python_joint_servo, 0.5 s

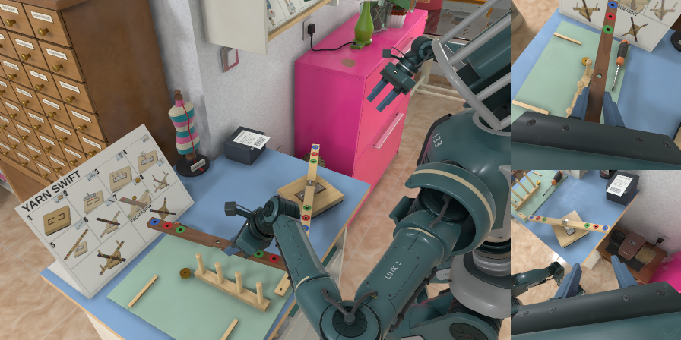R joints 63 85 -49 127 -75 63 -13, 401 -247 238, 38 52 -77, 81 -59 0, 55. L joints 99 92 -106 129 -129 64 63, 433 413 145, 60 18 -78, 28 -96 -1, 25. Torso joints 362. Base. Camera -50 834 909, 52 -57 -64, -77 -64 -6
right.servo_j([1.093, 1.485, -0.847, 2.225, -1.307, 1.108, -0.219])
right.gripper.move(0.055)
left.servo_j([1.731, 1.611, -1.843, 2.254, -2.247, 1.121, 1.096])
left.gripper.move(0.025)
torso.move(0.362)
base.move(0.000, 0.000, 0.000)

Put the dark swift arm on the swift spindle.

right.servo_j([1.097, 1.484, -0.844, 2.223, -1.303, 1.113, -0.219])
left.servo_j([1.729, 1.179, -1.859, 2.386, -2.319, 1.455, 1.648])
left.gripper.move(0.000)
torso.move(0.360)
